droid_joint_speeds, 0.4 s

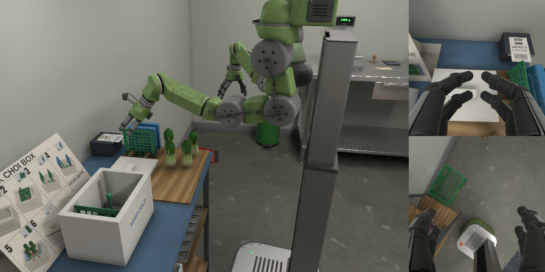R joints 46 -32 88 58 131 133 -134, 361 -486 187, 10 -11 -99, -77 -64 -1, 126, tips 18 -74 147, 18 74 147, -18 74 147, -18 -74 147. L joints -8 -16 81 43 16 -85 130, 651 159 211, 60 7 -80, 14 -99 1, 12, tips 18 14 147, 18 -14 147, -18 -14 146, -18 14 146. Torso joints 818. Base. Camera -26 1199 759, 28 -86 -44, -95 -31 -1

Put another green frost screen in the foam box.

[0.00, 0.00, 0.00, 0.00, 0.00, 0.00, 0.00, 0.00, 0.000, 0.000, 0.000, 0.000, 0.000, 0.000, 0.000, 0.000, 0.000, 0.000, 0.000, 0.000, -0.40, 0.56, -0.33, -0.37, -0.23, 0.11, 0.40, 0.90, 0.000, 0.000, 0.000, 0.000, 0.000, 0.000, 0.000, 0.000, 0.000, 0.000, 0.000, 0.000, 0.000, 0.000, 0.000, 0.000]
